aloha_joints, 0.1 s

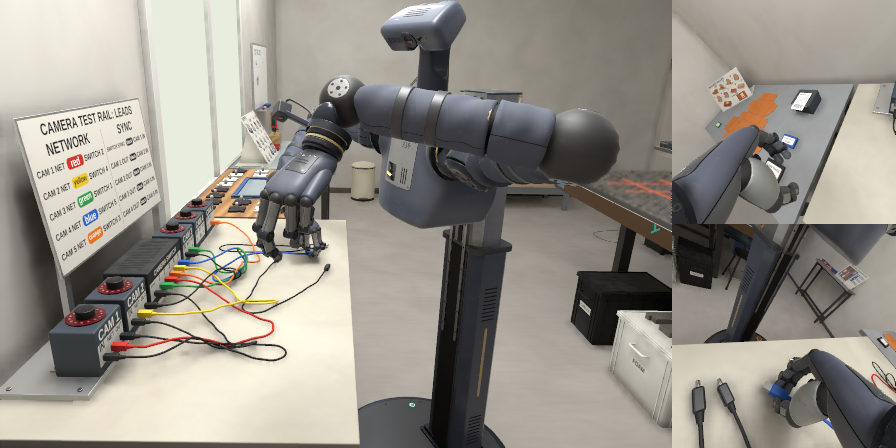R joints 90 84 -126 126 -69 57 92, 250 -279 21, -6 -2 -100, -40 92 0, 9, tips 15 36 124, 24 61 125, 6 60 125, -10 40 63, -21 40 57. L joints 130 72 -114 120 -109 87 -98, 495 361 300, 5 -6 -100, -82 -58 0, 33, tips 15 -22 124, 23 -71 125, 6 -71 125, -10 -40 66, -22 -39 59. Torso joints 679. Base. Camera 661 995 544, -34 -89 -31, -93 35 1
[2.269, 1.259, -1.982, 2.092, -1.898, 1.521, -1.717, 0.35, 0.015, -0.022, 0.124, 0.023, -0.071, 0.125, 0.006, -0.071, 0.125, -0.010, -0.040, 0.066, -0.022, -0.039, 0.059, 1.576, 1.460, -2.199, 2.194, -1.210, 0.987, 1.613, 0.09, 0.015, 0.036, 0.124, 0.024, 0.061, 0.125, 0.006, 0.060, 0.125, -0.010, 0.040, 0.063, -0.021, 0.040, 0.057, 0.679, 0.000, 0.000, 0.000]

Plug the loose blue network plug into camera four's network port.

[2.268, 1.259, -1.982, 2.090, -1.898, 1.520, -1.718, 0.35, 0.015, -0.022, 0.125, 0.024, -0.070, 0.125, 0.006, -0.071, 0.125, -0.010, -0.040, 0.066, -0.021, -0.040, 0.058, 1.631, 1.480, -2.139, 2.235, -1.181, 1.117, 1.612, 0.00, 0.017, 0.057, 0.116, 0.022, 0.049, 0.121, 0.005, 0.048, 0.119, -0.010, 0.040, 0.061, -0.020, 0.039, 0.055, 0.679, 0.000, 0.000, 0.000]
